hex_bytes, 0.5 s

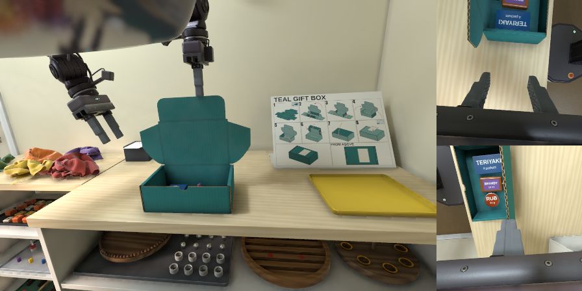R -53 3 599, 0 100 1, 12 -1 99, 0. L -313 113 578, 42 91 -5, -13 0 -99, 53. Base. Camera 304, -1 26 97, 100 5 0

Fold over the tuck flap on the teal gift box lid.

8025E094168D7FF809FFF8028067FE80080080084A800800800
